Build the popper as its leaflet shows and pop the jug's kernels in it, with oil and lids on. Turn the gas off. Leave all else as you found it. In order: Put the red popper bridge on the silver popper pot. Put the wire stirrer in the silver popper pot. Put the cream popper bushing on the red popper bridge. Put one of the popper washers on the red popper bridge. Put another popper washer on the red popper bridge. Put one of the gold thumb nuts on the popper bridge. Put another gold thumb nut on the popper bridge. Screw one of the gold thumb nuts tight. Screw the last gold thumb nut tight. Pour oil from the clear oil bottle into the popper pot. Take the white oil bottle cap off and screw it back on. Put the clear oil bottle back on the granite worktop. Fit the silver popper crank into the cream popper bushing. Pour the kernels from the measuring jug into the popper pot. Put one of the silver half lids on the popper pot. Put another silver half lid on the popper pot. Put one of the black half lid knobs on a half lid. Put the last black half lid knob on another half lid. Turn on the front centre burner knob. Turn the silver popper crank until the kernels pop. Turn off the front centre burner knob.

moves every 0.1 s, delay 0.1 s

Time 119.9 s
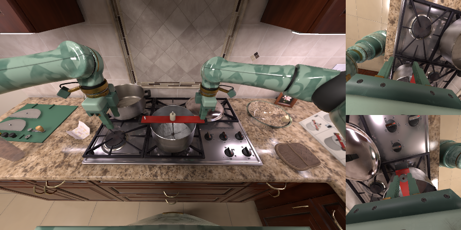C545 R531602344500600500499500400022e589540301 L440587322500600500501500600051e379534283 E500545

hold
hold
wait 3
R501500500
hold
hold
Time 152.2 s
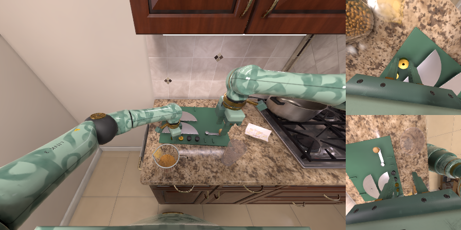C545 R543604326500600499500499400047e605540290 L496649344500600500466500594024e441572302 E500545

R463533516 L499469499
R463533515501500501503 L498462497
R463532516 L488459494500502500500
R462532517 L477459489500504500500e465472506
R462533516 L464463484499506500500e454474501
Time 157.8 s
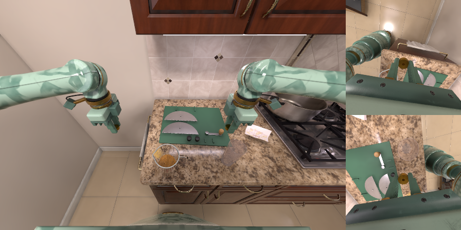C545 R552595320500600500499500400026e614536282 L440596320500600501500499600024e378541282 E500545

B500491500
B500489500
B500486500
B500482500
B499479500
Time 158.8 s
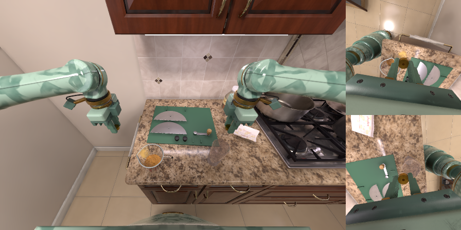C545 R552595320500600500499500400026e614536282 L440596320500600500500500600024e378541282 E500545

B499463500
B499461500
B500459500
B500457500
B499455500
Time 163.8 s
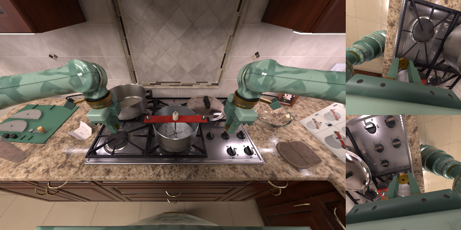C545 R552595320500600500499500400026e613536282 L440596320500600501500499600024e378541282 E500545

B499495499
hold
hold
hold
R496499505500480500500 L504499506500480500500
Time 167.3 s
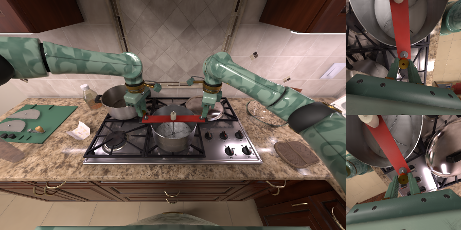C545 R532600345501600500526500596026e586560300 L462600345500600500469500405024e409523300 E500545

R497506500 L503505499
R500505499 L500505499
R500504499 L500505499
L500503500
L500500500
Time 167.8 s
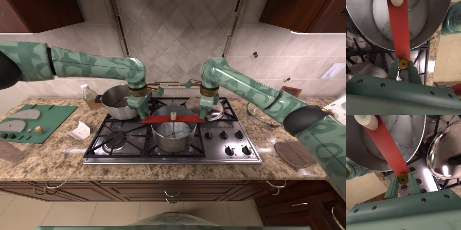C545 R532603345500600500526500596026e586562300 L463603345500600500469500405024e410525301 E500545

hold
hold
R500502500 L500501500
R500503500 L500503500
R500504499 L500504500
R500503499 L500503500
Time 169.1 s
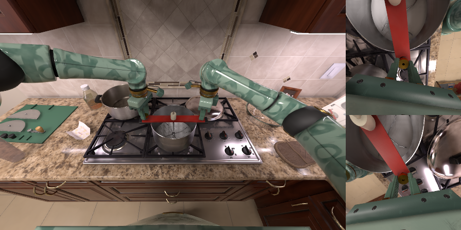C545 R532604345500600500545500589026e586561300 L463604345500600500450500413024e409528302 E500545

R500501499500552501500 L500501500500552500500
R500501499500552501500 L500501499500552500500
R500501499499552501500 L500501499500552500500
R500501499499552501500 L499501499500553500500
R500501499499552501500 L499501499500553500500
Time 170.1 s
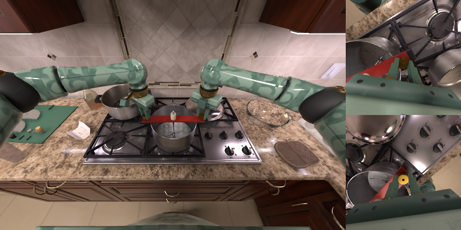C545 R532604345501600500569500427026e588547301 L463604345500600500436500577024e405543302 E500545

R500501499500552501500 L498501500500552500500
R501501499500552501500 L498501500500552500500
R501501499500552501500 L498501500500552500500
R501501499500552501500 L498501500500552500500
R501501500500552500500 L498501500500553500500
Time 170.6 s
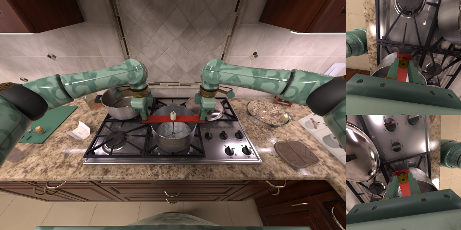C545 R531604345500600500479500402026e588541301 L463604345500600500526500597024e405550302 E500545

R501501500500551500500 L498501500500552500500
R501501500499552500500 L498501501500553500500
R501502500499553500500 L499501501500553500500
R501502500500553500500 L499501501500553500500
R501502500499552501500 L499501501500552499500
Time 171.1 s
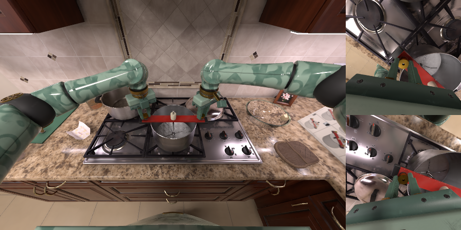C545 R532604345500600501408500461026e587534301 L463604345500600500594500534024e406556302 E500545

R501502500499551501500 L499501501500552499500
R501502500500552500500 L500501500501553500500
R501502500500552501500 L500501500501553499500
R502502500500552501500 L500501500500552499500
R502502500500552501500 L501501500500552500500
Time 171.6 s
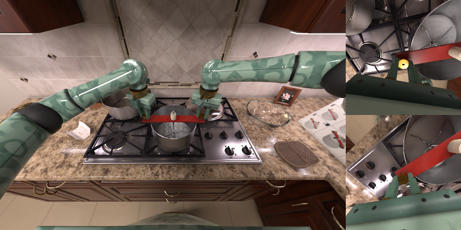C545 R532604345500600500415500552026e584527301 L463604345500600500582500443024e408563301 E500545

R502502500500553501500 L501500500500553500500
R502502500500549500500 L501500500500549499500
R502502500500531500500 L501500500500531499500
hold
hold
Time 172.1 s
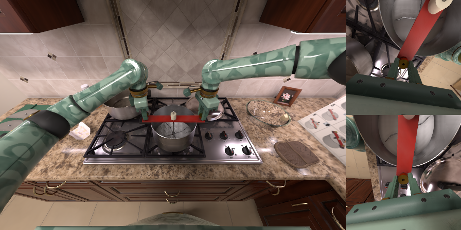C545 R532604345500600500474500597026e582522300 L463604345500600500521500402024e410567300 E500545

R502502500500500500500
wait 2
R502501500500499500512 L501500500500500499514
R502501500500496500500 L501499500500497500500
R501501500500478500500 L501499500500479500500
R500499499500459500500 L500499499500460500500
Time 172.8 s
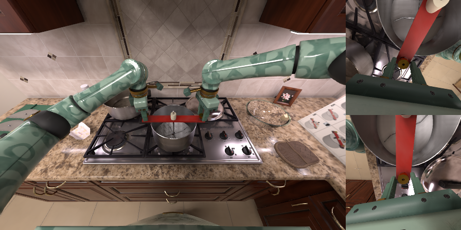C545 R532604345500600500469500595038e582523300 L463604345500600500526500403038e409566300 E500545

R500499499500450500500 L499500499500450499500
R499499499500449500500 L500499499500448499500
R499500500500448500500 L500499500500448500500e497490501
R500500500500448500500 L500500500500448500500
R501500499501448500500 L500500500500448500500
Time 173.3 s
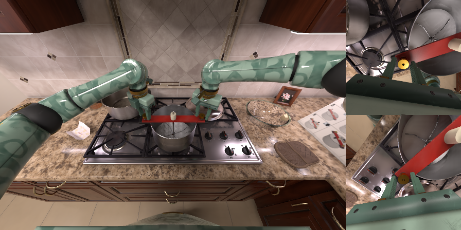C545 R532604345500600500405500532038e586531301 L463604345500600500592500462038e407560301 E500545

R500500499501448500500 L500499499499448500500
R500499499500449500500 L500499499499449500500
R499499500500449500500 L500500499500448500500
R499500500500448500500 L500500500500448500500
R500500499500448500500 L500499499500449500500
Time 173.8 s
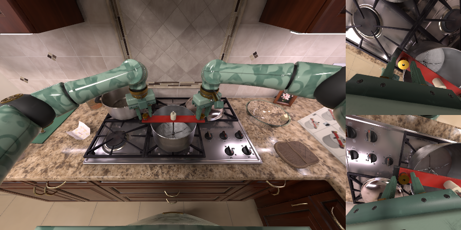C545 R532604345499600500419500441038e588539301 L463604345500600500584500555038e405553301 E500545

R500500499501449500500 L500499499500449500500
R500500499501448500500 L500499499500448500500
R500500500501448499500 L500499500499448500500
R500500500500449499500 L500499500499449500500
R500500499500449500500 L500499500500449500500
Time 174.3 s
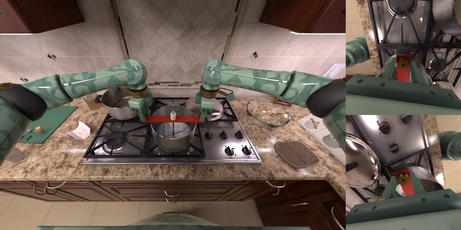C545 R532604345500600501502501400038e589546301 L463604345500600500504500600038e405546302 E500545

R500500499500448500500 L500500499500448500500
R500499499501448500500 L500500499500448500500
R499499500501448500500 L500499499500448500500
R500500500501448500500 L500499500500448500500
R500500500501449500500 L500499499500448500500
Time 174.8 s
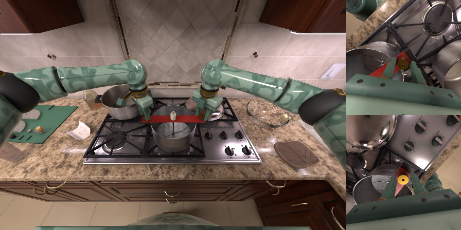C545 R532604345500600500583500444038e588553300 L463604345500600500420500560038e406539302 E500545

R500500499500449500500 L500499499500449500500
R500499499500448500500 L500499499500449500500
R499500499501448500500 L500500500500448499500
R499500500501448500500 L500500500500448499500
R500499500501449500500 L499499500500448500500
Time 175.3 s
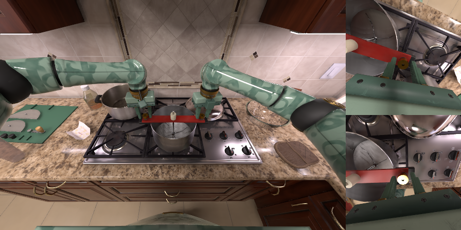C545 R532604345499600500593501536038e587559300 L463604345500600500405500470038e407532302 E500545

R500499499501449500500 L499499499499448500500
R500500499501448499500 L500499499500448500500
R500500500501451499500 L501499499500452500500
R500500500500469500500 L500499500500470500500
L500500500500489500500
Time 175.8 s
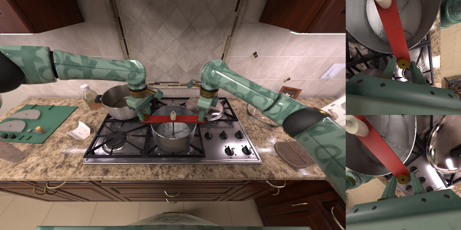C545 R532604345500600501529500596038e585565299 L463604345500600500465500406038e410525301 E500545

L500500499
hold
hold
R500499499500500500462 L500499500500500500462
hold
hold
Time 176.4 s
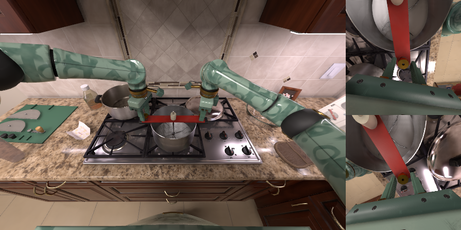C545 R532604345499600500526500597024e585565299 L463604345500600500469500405026e410525301 E500545

hold
R500500500500504500500 L500500499500504500500
R500500499500521500500 L500500499500522500500
R500500499500540500500 L500500499500541500500
R500500499499550500500 L500500499500550500500
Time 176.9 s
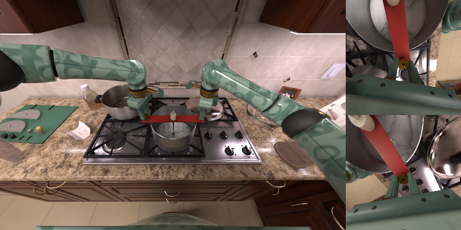C545 R532604345499600500545500589024e586562299 L463604345500600500449500414025e409528301 E500545

R500500499499552500500 L500500499500551500500
R500500499499552500500 L500500499500552500500
R501500499499551500500 L500500499500551500500
R501500499499552500500 L500500499500552500500
R501500499500552500500 L500500500500552500500
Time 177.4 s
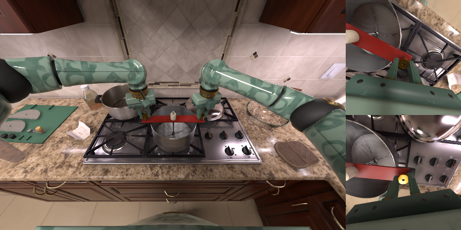C545 R532604345500600500599500515024e588555300 L463604345500600500400500491025e407536302 E500545

R501500499500552500500 L499500500500552500500
R501500499500552501500 L499500499500551500500
R501500499500552501500 L499500499500551499500
R501500499499551500500 L499500500500552499500
R501500499499551500500 L499500500500552500500
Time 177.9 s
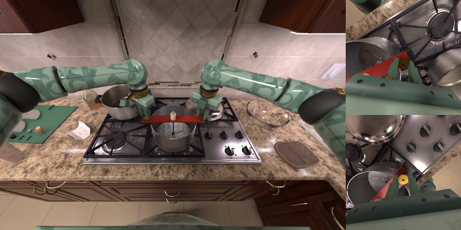C545 R531604345500600500568500427024e588548301 L463604345500600500436500577025e405543302 E500545

R501500499500552500500 L498500500500552500500
R501500499499552500500 L498500500500552500500
R501501499499552500500 L498500500500551500500
R501501500499552500500 L498500500500551500500
R502501499499552500500 L499500500500552500500
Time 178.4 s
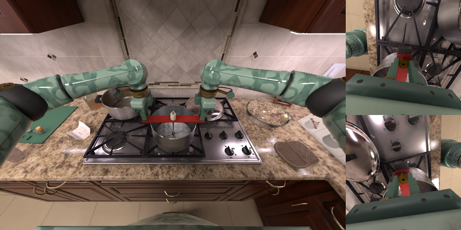C545 R531604345500600501479501402024e588542301 L463604345500600500526500596025e405550302 E500545

R502501499499552500500 L499500500500552500500
R501501499499551500500 L499500500500551500500
R501501499499552500500 L499500500501552500500
R501501499499552501500 L499500500501552500500
R501501500499552501500 L499500500500552500500
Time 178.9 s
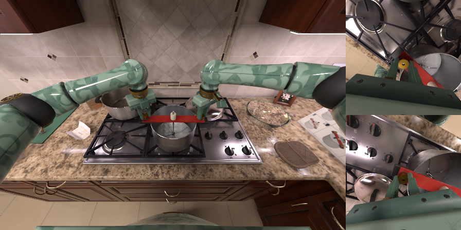C545 R531604345500600501408500461024e587535301 L463604345500600500594500534025e406556301 E500545

R502501499499551501500 L500500500500552500500
R502501499500552500500 L500500500501552499500
R501501500500552500500 L500500500500551499500
R501501500500552500500 L500500500500552500500
R501501500500551500500 L501500500500552500500
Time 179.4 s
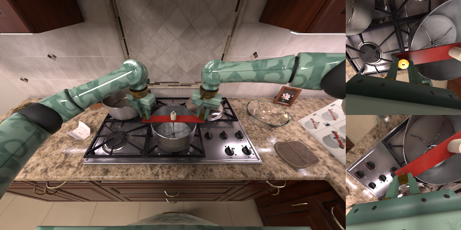C545 R531604345500600500415500553024e585528301 L463605345500600500582500443025e408563301 E500545

R502501500500552500500 L501499500500552499500
R502501500500548500500 L501499500500548499500
R501501500500531500500 L501499499500531499500
hold
L501499500500502499500
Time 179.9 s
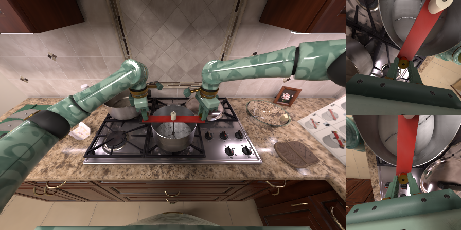C545 R532604345500600500474500597024e582523300 L463605345500600500521500402025e410567300 E500545

R501501499
hold
hold
R501501499500499500514 L501499500500500500513
hold
hold
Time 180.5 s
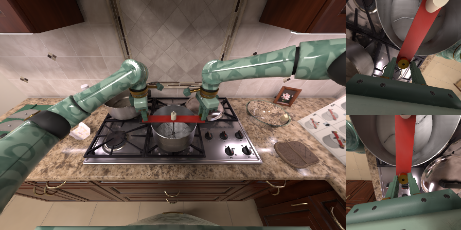C545 R532605345500600500474500597038e582523300 L463604345500600500520500402038e410567300 E500545

L500500499
R499499500500496500500 L499500499500496499500
R499499500500479500500 L499500499500478500500
R500499499500459500500 L500500499500459500500
R500500499500450500500 L501500499500450500500
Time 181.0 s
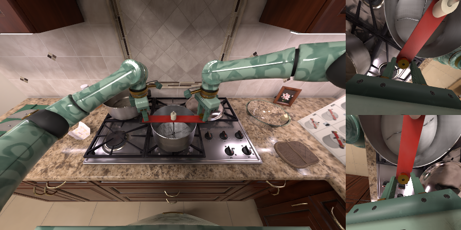C545 R532604345500600500446500584038e584526300 L463605345500600500549500413038e408565300 E500545

R500500499500449500500 L501499500500449500500e497490502
R500499500500448500500e504512501 L499499500500448500500
R500499500500448500500 L499499499499448500500
R499500500500448500500 L500499499500448500500
R500500499500448500500 L500500499500448500500
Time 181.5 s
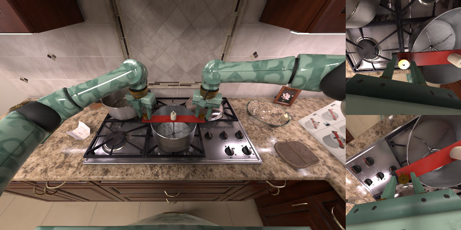C545 R532604345500600500400500504038e587533301 L463604345500600500599500490038e406558301 E500545

R500500499501448500500 L500500499500448500500
R500500500501449500500 L500499500500448500500
R500500499500449500500 L500499500500448499500
R500499499500448500500 L500499499499449499500
R499499500501448500500 L500499499499449500500
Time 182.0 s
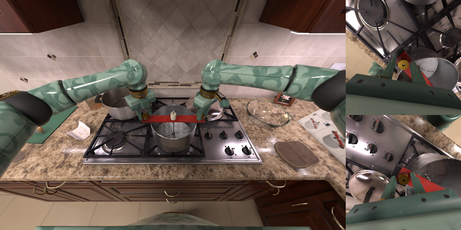C545 R532604345499600500439500421038e588540301 L463604345501600500565500576038e405551301 E500545

R499500500501448500500 L500499500500448500500
R500500499500448499500 L500500500500448500500
R501500499500448499500 L500500499499448500500
R500500500501448500500 L500499499499448500500
R500500500501449500500 L500499499500449500500
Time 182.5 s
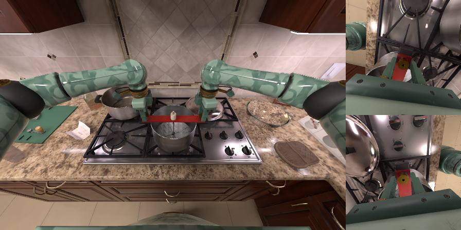C545 R532604345500600500530500405038e589547301 L463604345500600500475500597038e405544302 E500545

R500499499500449500500 L500499499500449500500
R500499499500448500500 L500499500500448500500
R500500500501448500500 L500499500500448500500
R500500500501448500500 L500499499499448500500
R500500499501448500500 L500499499499448500500
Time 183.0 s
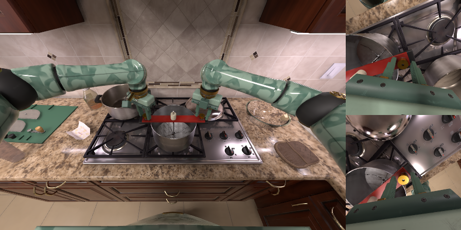C545 R532604345500600500595500470038e588554300 L463604345500600500407500536038e406537302 E500545

R499500499501448500500 L500499500500448500500
R499500499501448500500 L500500499500448500500
R500499499500449500500 L500500499500449500500
R500499500500449499500 L500499500500449500500
R500500500501448499500 L500499500500448500500
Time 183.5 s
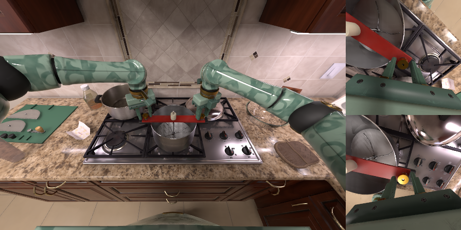C545 R532604345500600500579500561038e587560300 L463604345500600500417500444038e408530302 E500545

R500500499501448500500 L499499499500448500500
R500500499500452500500 L500499499500452500500
R500500499500470500500 L500499500500469500500
R500500500500489500500
R500499500 L500500499
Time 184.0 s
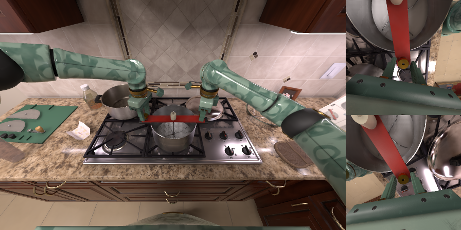C545 R532604345500600500525500597038e585565299 L463604345500600500469500405038e410525301 E500545

hold
hold
R500500499500501500462 L500499499500500500462
hold
hold
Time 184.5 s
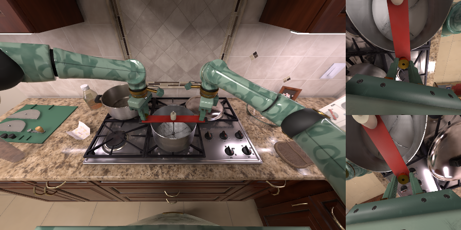C545 R532604345500600500526500597026e585565299 L463604345500600500469500405025e410525301 E500545

hold
R500500500500503500500 L500500500500504500500
R500500500500521500500 L500500500500522500500
R500500500500541500500 L500500500500540500500
R500500500500550500500 L500500500500549500500
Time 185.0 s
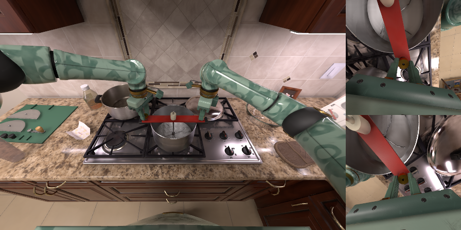C545 R532604345500600500554500584026e586562300 L463604345500600500442500419025e409528302 E500545

R500500499500551500500 L500500500500552500500
R500500499500552500500 L500500500500552500500
R500500499499552500500 L500500499500551499500
R500500500499551501500 L500500499500552499500
R501500499499551501500 L500500499500552500500
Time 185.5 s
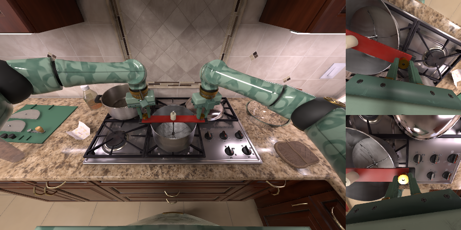C545 R532604345500600501600500504026e588555300 L463604345500600500400500502025e407536302 E500545

R501500499499552501500 L499500500500551499500
R501500499499552501500 L499500500500551499500
R501500499500552501500 L499500500500552499500
R501500500500552501500 L499500499500552500500
R501500500500552501500 L499500499500552500500
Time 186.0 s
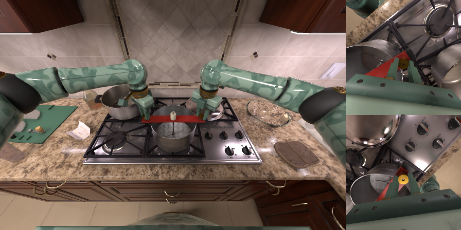C545 R531604345500600500561500421026e588548301 L463604345500600500444500583025e406543302 E500545

R501500500500551501500 L498500500500552500500
R501500499500552501500 L498500500500552500500
R501500499500552500500 L498500500500552500500
R502500500500552500500 L498500500500551500500
R502500500500552500500 L499500500500551500500
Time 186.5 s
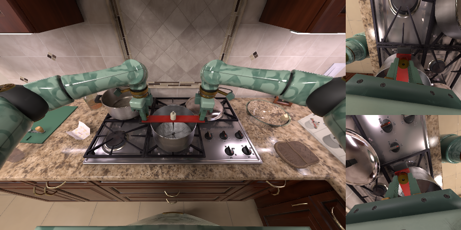C545 R531604345500600500470500405025e588542301 L463604345500600500535500594025e405550302 E500545

R502500499499552500500 L499500500500552500500
R502500499499551500500 L499500500500552500500
R502500499499552500500 L499500500501552500500
R502500499499552500500 L499500500501551499500
R502500499499551500500 L499499500500551499500
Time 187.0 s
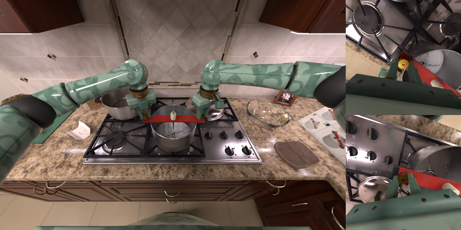C545 R531604345500600501405500470025e587535301 L463605345500600500597500525025e406556301 E500545

R502500499499551501500 L500499500500552499500
R502501499499552501500 L500499500501552499500
R502501500499552501500 L500500499501552499500
R502501500499552501500 L500499499500552499500
R501501500500552500500 L501499500500552500500
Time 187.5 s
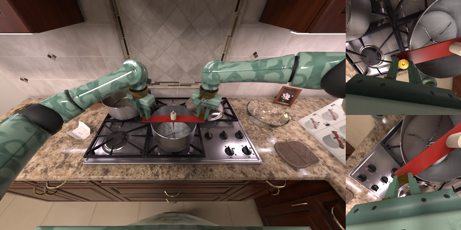C545 R532604345500600500421500561025e585528301 L463605345500600500576500435025e408563300 E500545

R501501499500552500500 L501500500500551500500
R501501499500548500500 L501500500500548500500
R501501500500530500500 L501500500500531500500
R501501500500511500500 L501499499500512500500
hold
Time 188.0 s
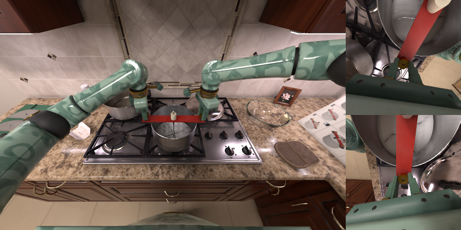C545 R532604345500600500474500597025e582523300 L463605345500600500520500402025e410567300 E500545

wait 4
L502499500
hold
hold
R501501499500499500513 L502499500500500499513
hold
hold
hold
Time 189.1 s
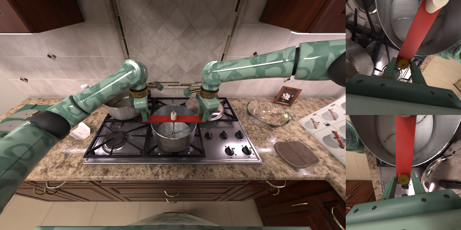C545 R532605345500600500474500597038e582523300 L463604345500600500520500402038e410567300 E500545

R499499499500489500500 L499500499500488500500
R499499500500468500500 L499500499500468500500
R500499500500453500500 L500500500500454501500
R500499500500449500500 L501499500500449500500
R500500499501449500500 L500499499500448500500e496490501
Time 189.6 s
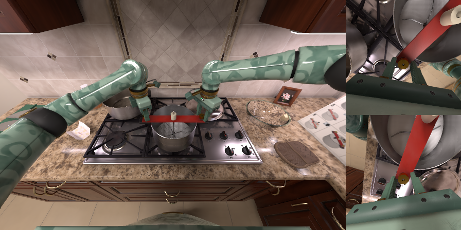C545 R532604345500600500431500572038e585528301 L463605345500600500564500423038e408562300 E500545

R500500499501449500500 L499499499500448500500
R500500499500448500500 L499500499499448500500
R500499500500448500500e503511501 L500499500499449500500
R500499500500448500500 L500499500500449500500
R500500499500449500500 L500499499500449500500
